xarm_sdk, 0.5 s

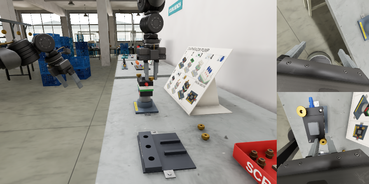R 581 -174 154, 0 0 -100, 75 -66 0, 26. L 426 158 111, 40 -11 -91, -3 -99 11, 110. Base. Camera -7 -512 298, 79 54 -29, 56 -83 -2
right.set_servo_cartesian([580.9, -174.3, 154.0, -180.0, 0.1, 48.7])
right.set_gripper_position(204)
left.set_servo_cartesian([426.3, 157.7, 111.0, 172.9, -23.8, 1.3])
left.set_gripper_position(850)
base.move(0.0, 0.0, 0.0)

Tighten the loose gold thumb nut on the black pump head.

right.set_servo_cartesian([581.5, -174.6, 154.4, -179.9, 0.1, 115.3])
left.set_servo_cartesian([426.4, 157.4, 111.2, 172.9, -23.8, 1.4])
base.move(-0.2, 0.0, 0.0)
